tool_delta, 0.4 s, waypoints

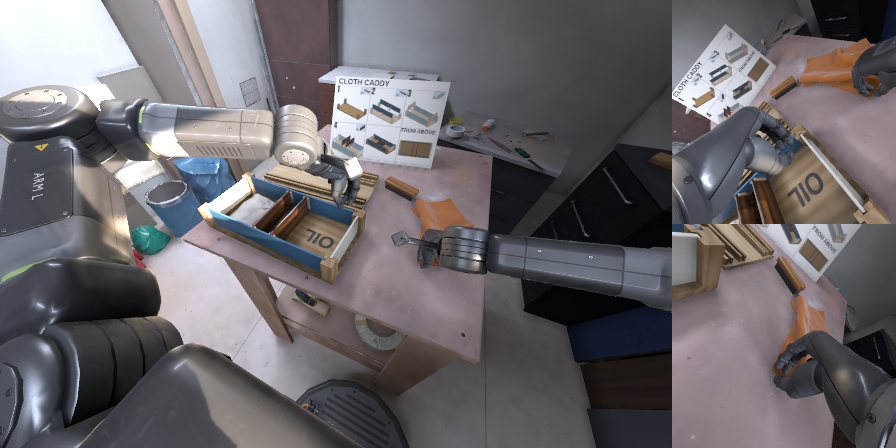R 221 495 327, 0 100 1, 27 -1 96, 5, tips 15 37 124, 24 57 125, 6 57 125, -10 40 66, -22 39 59. L 14 359 408, 0 100 -1, -65 0 -76, 6, tips 15 -36 124, 24 -57 125, 6 -57 125, -10 -40 66, -21 -39 59. Base. Head 26 45. Camera 510, -1 73 68, 100 2 0

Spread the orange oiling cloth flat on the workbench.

R535434502501500500501t500500500i500500500m500500500r500500500l500500500 L500500500500500500499t500500500i500500500m500500500r500500500l500500500 B500500500
